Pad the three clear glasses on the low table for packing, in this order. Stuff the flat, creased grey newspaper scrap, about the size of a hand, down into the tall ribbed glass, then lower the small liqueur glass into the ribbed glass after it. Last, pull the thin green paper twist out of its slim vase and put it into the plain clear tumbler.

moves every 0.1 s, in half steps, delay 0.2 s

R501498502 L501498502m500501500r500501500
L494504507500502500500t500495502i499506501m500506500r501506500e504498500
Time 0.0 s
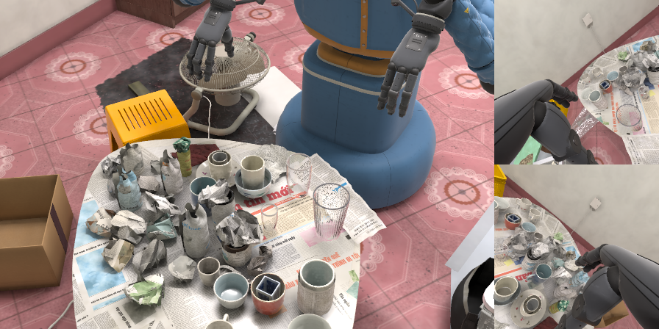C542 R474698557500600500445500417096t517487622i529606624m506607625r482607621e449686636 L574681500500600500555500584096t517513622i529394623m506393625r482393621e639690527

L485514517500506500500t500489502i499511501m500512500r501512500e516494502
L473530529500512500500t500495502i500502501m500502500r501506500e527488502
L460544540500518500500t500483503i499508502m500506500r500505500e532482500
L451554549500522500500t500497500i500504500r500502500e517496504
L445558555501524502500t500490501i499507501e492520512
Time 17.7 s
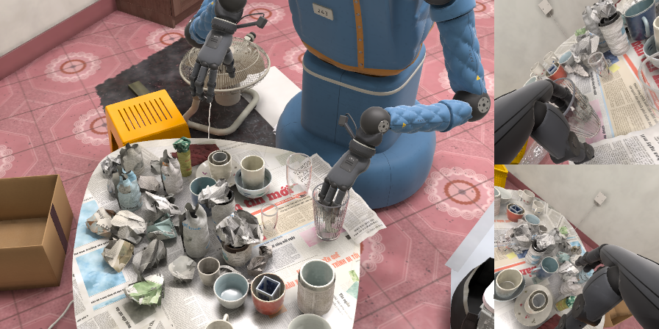C542 R474714557500600500445500416096t517487622i529606623m506607625r482607621e458716629 L548764503500600501569500572060t517491624i527414625m506415624r484414621e637727549

L501448502
L500444500
L500444500
L501442502
L500440500
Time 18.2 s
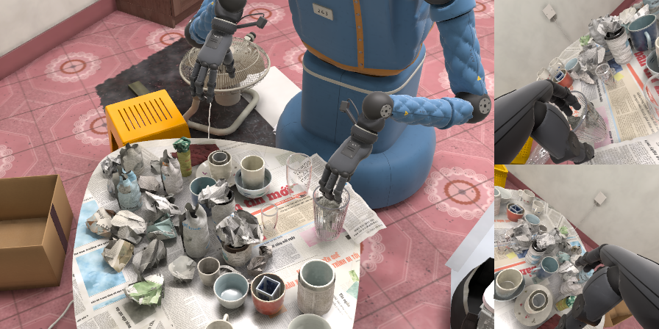C542 R474714557500600500445501416096t517487622i529606623m506607625r482607621e458716629 L548752502500600500569500573060t517491624i527415624m506415624r484414621e636725546

L500452500
L501466502
L501482502
hold
hold
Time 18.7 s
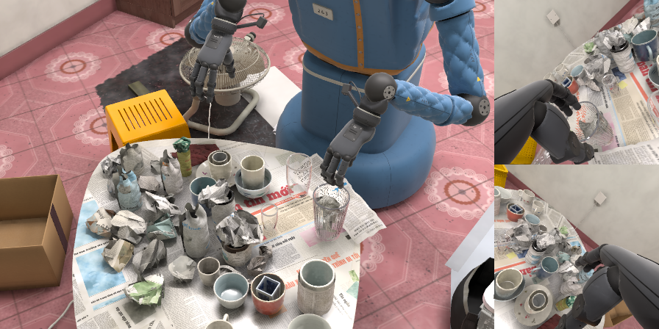C542 R474714557500600500445500416096t517487622i529606623m506607625r482607621e458716629 L548740503500600500569500573060t517491624i527415624m506415624r484414621e633724541

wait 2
Lt500501500i500499501
Lt500505500i501493501m500496500r501507499
Lt500513500i501489501m500489501r502527489
Lt500518499i502483499m500482501r503543466
Lt500516498i501485498m500482500r502535452
Lr501517459
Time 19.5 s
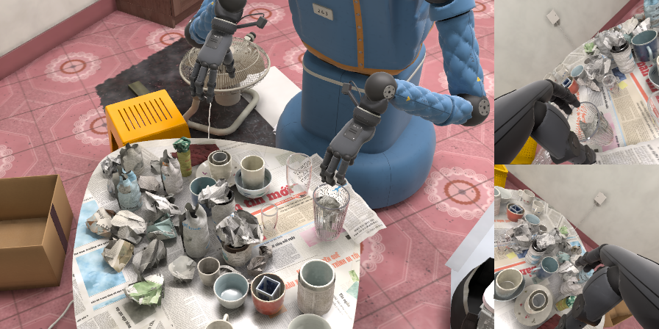C542 R474714557500600500445500416096t517487622i529606623m506607625r482607621e458716629 L548740502500600500569500572077t517500624i528406626m506408625r486434615e633723540

Lm500495499
Lr500500493
hold
L493496499500496500500t500495502i499505502m500505500
L478496494500490500500t500490502i499511501m500511500
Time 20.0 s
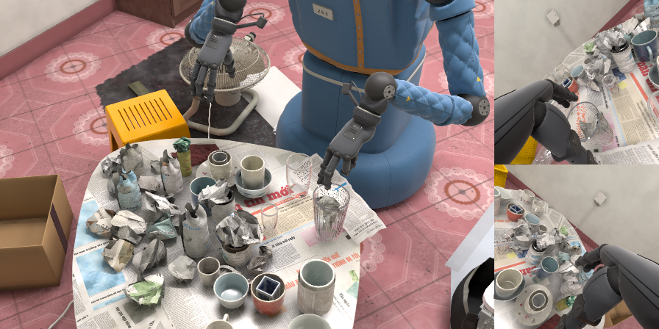C542 R474714557500600500445500416096t517487622i529606623m506607625r482607621e458716629 L548740503500600500569500572096t516513622i529394623m506393625r487460567e633723540

L459500489498482501500t500489501i499511501m500512500
L442500485498474501500t500489501i499511500m500512500
L432500483500470500500t500489500i499510500m500512500
L429500480500466500500t500489500i499511500m500512500
L431500481498464501500t500490500i499510500m500512500
